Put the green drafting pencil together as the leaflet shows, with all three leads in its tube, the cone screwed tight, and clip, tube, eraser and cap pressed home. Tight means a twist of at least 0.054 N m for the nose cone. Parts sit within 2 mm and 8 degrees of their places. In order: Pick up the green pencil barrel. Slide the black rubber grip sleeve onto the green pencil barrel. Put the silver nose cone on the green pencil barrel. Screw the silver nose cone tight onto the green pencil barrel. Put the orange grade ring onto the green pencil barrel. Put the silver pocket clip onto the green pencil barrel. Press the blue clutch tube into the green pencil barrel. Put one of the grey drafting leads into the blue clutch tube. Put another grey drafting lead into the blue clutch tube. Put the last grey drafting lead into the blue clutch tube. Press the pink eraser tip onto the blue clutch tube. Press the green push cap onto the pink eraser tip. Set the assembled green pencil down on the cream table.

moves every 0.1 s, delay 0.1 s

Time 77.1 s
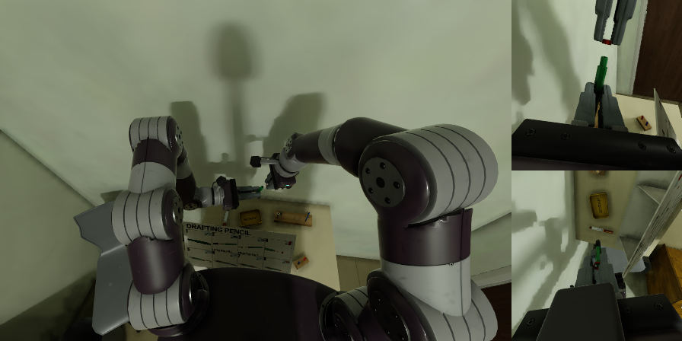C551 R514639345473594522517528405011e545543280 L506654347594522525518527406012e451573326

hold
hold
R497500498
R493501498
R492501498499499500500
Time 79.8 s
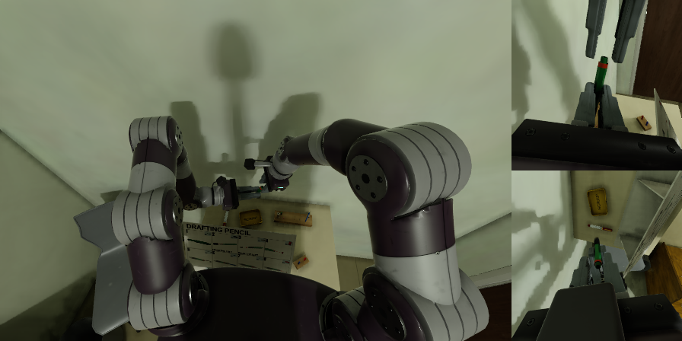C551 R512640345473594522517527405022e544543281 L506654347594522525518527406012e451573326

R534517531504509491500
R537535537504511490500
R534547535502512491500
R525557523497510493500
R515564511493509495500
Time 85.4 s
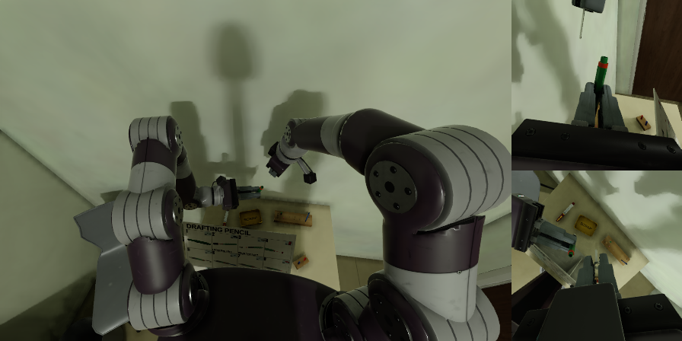C551 R517629349480594528550485585010e546540275 L506654347595522524518527405012e451573327

R483497480507457494500
R485499483507462495500
R487508490505473497500
R489518496503484498500
R491522501501492499500
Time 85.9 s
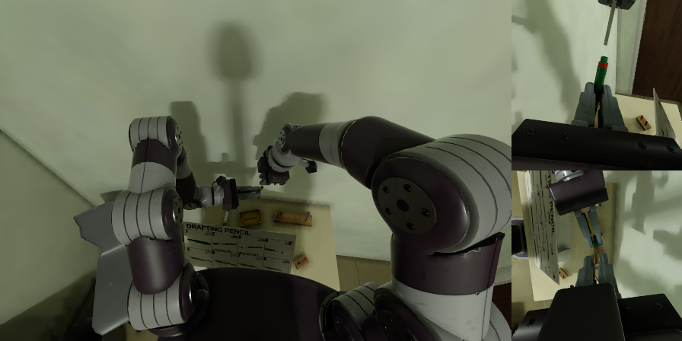C551 R508631341473593523486473595010e545541275 L506654347595522524518527405012e451573327

R493519503
R497511501
hold
hold
hold
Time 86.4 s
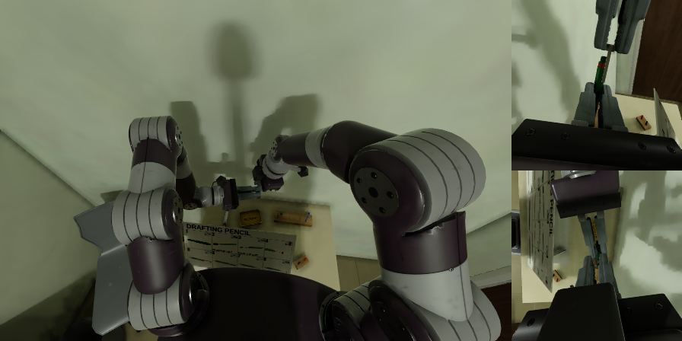C551 R506637342472593522482472594010e543543277 L506654347595522524518527405012e451573326

hold
hold
R500500500
hold
R501499499
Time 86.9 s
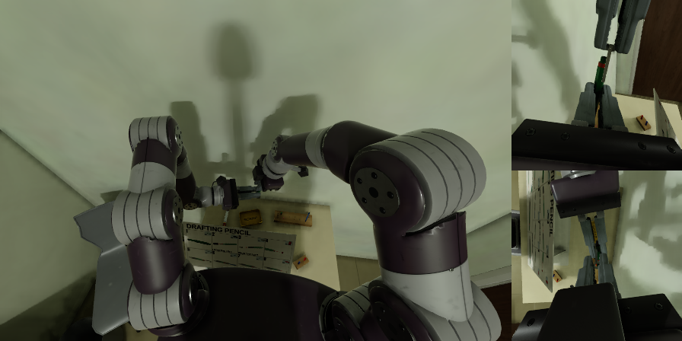C551 R506638342472593522482472594010e543543278 L506654347595522524518527405012e451573326

hold
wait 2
R504502500501500499500
R507504501502500498500
R508505502502500498500
R507504502e500499504
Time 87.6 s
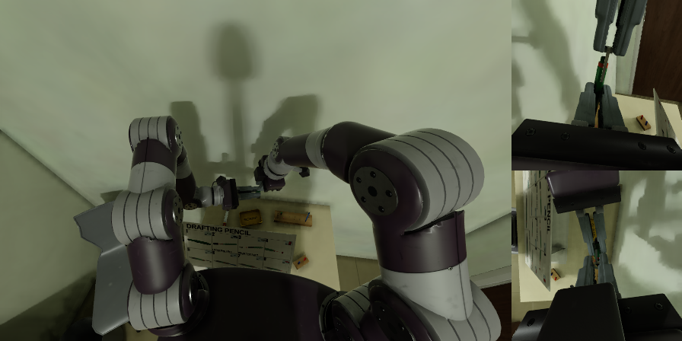C551 R508639343474594524482471594010e543543278 L506654347595522524518527405012e451573327

R504503501501501499500e499498505 Le500500501
R501503500
R500504499
R500503499
hold
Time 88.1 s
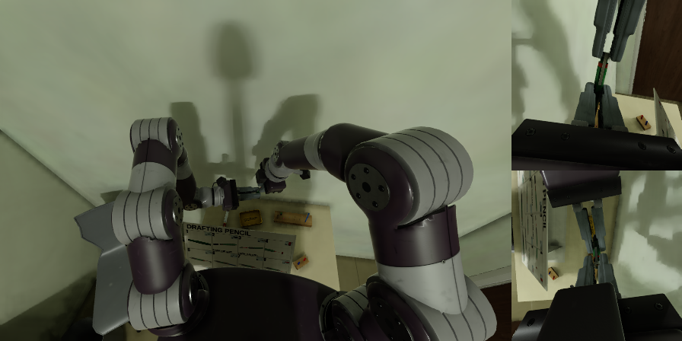C551 R509642344475594525482470594011e542544280 L506655347594522524518527405012e451574327

R500501499
hold
hold
R501498498e502505497
R502496498e502503495
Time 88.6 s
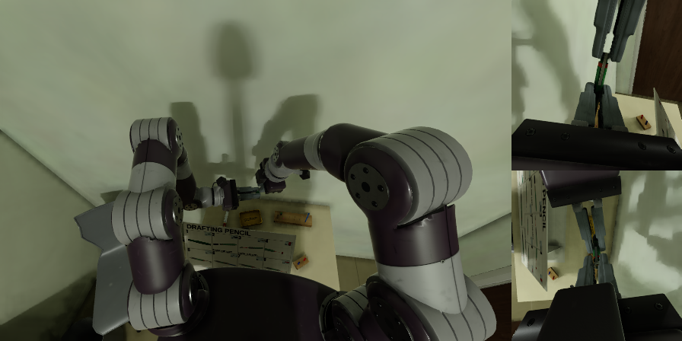C551 R509641344475594525482470594011e543544279 L506654347594522524518527405012e451574326

hold
hold
R500502499
R499503500
hold
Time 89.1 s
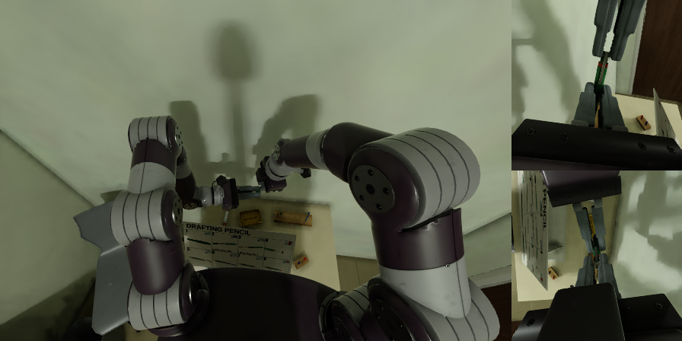C551 R509641344475594525482470594011e543544279 L506654347594522524518527405012e451573326

R500501499
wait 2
R499496497
R498492496
R496491496
R494493496
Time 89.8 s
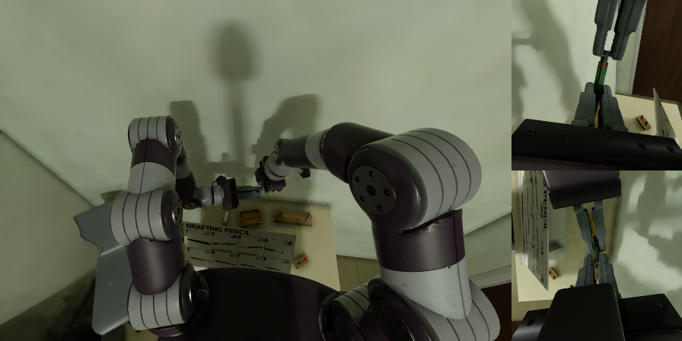C551 R508639343475594525482470594011e543543278 L506654347595522524518527405012e451573326

R495497497
R498499498
hold
hold
R502500499500500498500
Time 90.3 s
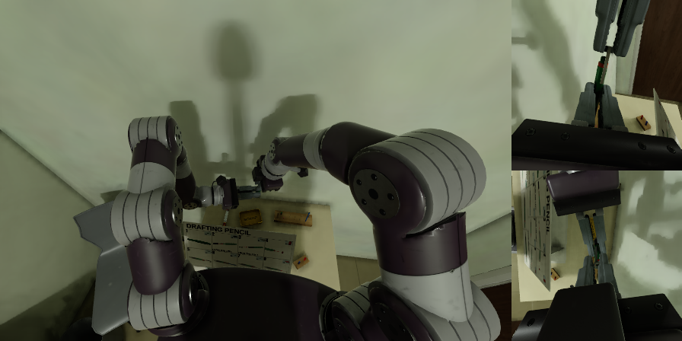C551 R506638343475594525482470594010e542543277 L506654347595522524518527405012e451573326

R503500500501500496500
R503501500501501495500
R503501500501501496500
R503501500500501496500
R503501500500501495500
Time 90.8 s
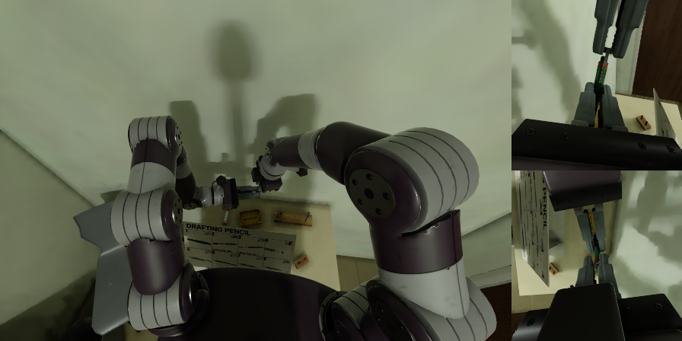C551 R508639343483595526481471594010e541543278 L506654347595522524518527405012e451573326

R503501500501501495500
R503501500501501496500
R502502500
R500503499
R499503499
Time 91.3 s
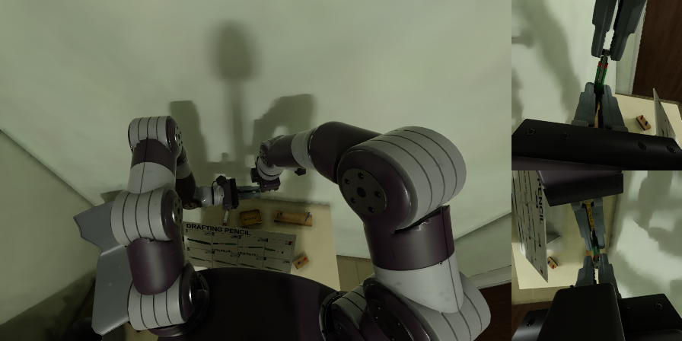C551 R508640344488596527481472594010e540544279 L506654347595522524518527405012e451573326

R499503499
hold
R501500499
hold
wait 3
R500500499
